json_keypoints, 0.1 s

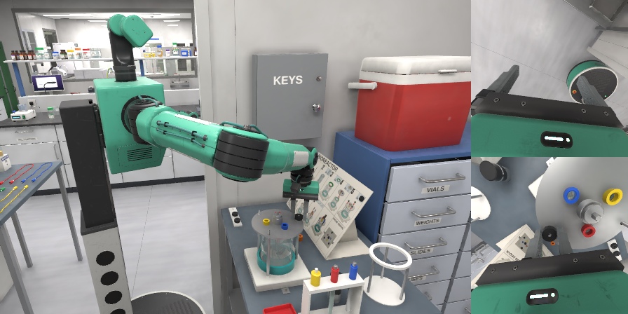R 488 -461 208, -1 -1 -100, -78 63 0, 27. L 482 626 130, 0 0 -100, 0 -100 0, 110. Base. Camera -71 -1137 736, 41 84 -35, 90 -44 -2
{"right": {"points": [489.1, -460.1, 327.5, 506.4, -475.5, 207.5, 470.0, -446.3, 207.6]}, "left": {"points": [482.4, 626.4, 250.3, 482.1, 561.2, 130.4, 482.1, 691.2, 130.2]}, "base": [0.0, 0.0, 0.000]}

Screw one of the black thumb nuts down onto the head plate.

{"right": {"points": [489.1, -458.9, 328.8, 514.7, -475.6, 208.7, 461.7, -444.0, 208.9]}, "left": {"points": [482.5, 626.6, 250.4, 482.1, 561.6, 130.4, 482.1, 691.6, 130.4]}}
